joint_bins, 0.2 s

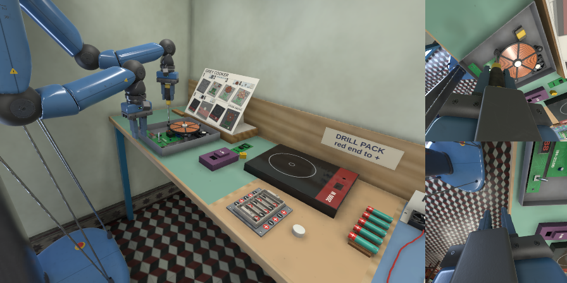R joints -16 -12 117 0 -105 -82, 349 -138 972, 0 0 -100, 99 15 0, 24. L joints -17 30 76 -1 -106 61, 585 60 1043, 0 1 -100, 69 -72 0, 30. Torso joints 845. Base. Camera 80 -840 1295, 61 67 -43, 76 -65 7

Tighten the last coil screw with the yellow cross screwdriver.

128 128 128 128 128 128 65 129 128 129 129 128 36 1 128 128 128 128
